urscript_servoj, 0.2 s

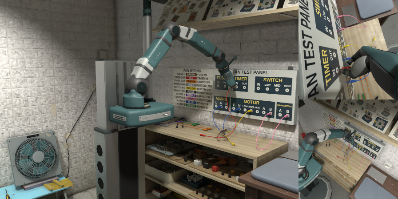R joints -78 30 87 33 131, 185 666 304, -29 82 -50, 55 -28 -78, 1, tips 16 35 124, 16 58 126, 7 45 65. Torso joints 660. Base. Camera 1120 -815 457, -76 64 -14, 65 76 -1
servoj([-1.3626, 0.5173, 1.5251, 0.5846, 2.2914])
rq_move(252)
set_thumb([0.016, 0.035, 0.124])
set_index([0.016, 0.058, 0.126])
set_middle([0.007, 0.045, 0.065])
set_torso([0.660])
set_base([0.000, 0.000, 0.0000])

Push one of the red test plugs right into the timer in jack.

servoj([-1.3613, 0.5107, 1.5358, 0.5816, 2.2903])
rq_move(255)
set_thumb([0.017, 0.040, 0.123])
set_index([0.017, 0.053, 0.124])
set_middle([0.007, 0.045, 0.066])
set_base([0.000, 0.000, -0.0005])
